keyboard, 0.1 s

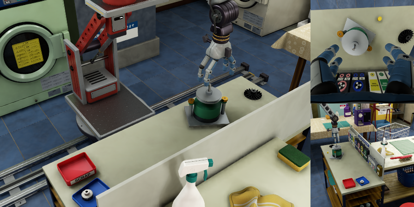R 237 714 1100, 1 100 0, 82 -1 57, 111, tips 19 -64 146, 18 63 147, -18 64 147, -18 -64 147. Base. Camera 911, 0 61 79, 100 0 0

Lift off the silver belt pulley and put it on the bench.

> a6 f4 s4
